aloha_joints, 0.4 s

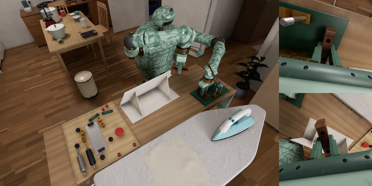R joints 148 24 -114 73 -94 124 -44, 530 -164 329, 0 0 -100, 69 -72 0, 19. L joints 108 16 -100 78 -114 99 32, 569 64 48, 0 -1 -100, 3 -100 1, 19. Torso joints 239. Base. Camera 1047 -680 889, -63 30 -72, 50 87 -6
[1.877, 0.285, -1.744, 1.363, -1.983, 1.725, 0.566, 0.17, 2.583, 0.411, -1.988, 1.275, -1.633, 2.173, -0.760, 0.17, 0.239, 0.000, 0.000, 0.000]

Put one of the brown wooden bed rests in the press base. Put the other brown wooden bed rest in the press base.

[1.864, 0.284, -1.747, 1.361, -1.989, 1.712, 0.571, 0.00, 2.583, 0.411, -1.988, 1.274, -1.633, 2.173, -0.760, 0.00, 0.239, 0.000, 0.000, 0.000]
